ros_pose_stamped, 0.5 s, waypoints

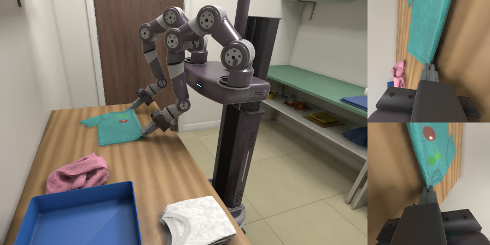R 381 -306 809, 79 0 -62, 62 0 79, 3. L 376 1 809, 79 -10 -61, -61 -4 -79, 3. Base. Camera 553 886 1326, -35 -82 -45, -93 36 5
right_pose: {position: {x: 0.3812, y: -0.3062, z: 0.8086}, orientation: {x: 0.635, y: 0.637, z: 0.310, w: 0.308}}
right_gripper: {position: 0.0035}
left_pose: {position: {x: 0.3763, y: 0.0011, z: 0.8095}, orientation: {x: -0.632, y: 0.636, z: -0.348, w: 0.274}}
left_gripper: {position: 0.0032}
base: {forward: 0.0000, left: 0.0000, turn_left: 0.000}

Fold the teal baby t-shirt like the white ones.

right_pose: {position: {x: 0.3810, y: -0.3062, z: 0.8094}, orientation: {x: 0.633, y: 0.639, z: 0.311, w: 0.306}}
right_gripper: {position: 0.0185}
left_pose: {position: {x: 0.3763, y: 0.0010, z: 0.8096}, orientation: {x: -0.632, y: 0.635, z: -0.348, w: 0.274}}
left_gripper: {position: 0.0182}
base: {forward: 0.0000, left: -0.0001, turn_left: 0.000}
